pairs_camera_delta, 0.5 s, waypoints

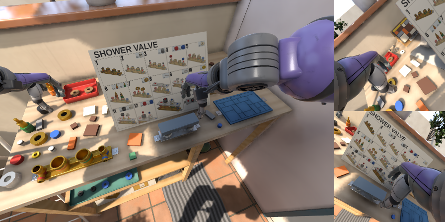R 79 -22 425, 0 62 78, -36 -73 58, 75, tips 15 2 124, 24 92 126, 6 92 126, -10 41 66. L -378 -34 469, 0 62 78, 1 78 -62, 52, tips 15 -13 124, 23 -80 125, 6 -80 126, -10 -40 66. Base. Head 0 52. Camera 489, 0 -62 -78

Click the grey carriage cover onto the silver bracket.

R: position x=+38 y=-4 z=-2 rotation rx=+0.0 ry=+0.3 rz=-0.3 grip=+1 thumb thumb_x=+0 thumb_y=+0 thumb_z=+0 index index_x=+0 index_y=+0 index_z=+0 middle middle_x=+0 middle_y=+1 middle_z=+0 ring ring_x=+0 ring_y=+0 ring_z=+0 | L: position x=+0 y=-1 z=-1 rotation rx=+0.0 ry=-0.1 rz=+0.0 grip=+1 thumb thumb_x=+0 thumb_y=+0 thumb_z=+0 middle middle_x=+0 middle_y=+1 middle_z=+0 ring ring_x=+0 ring_y=+0 ring_z=+0 | base forward=+0 left=+0 turn_left=+0.0
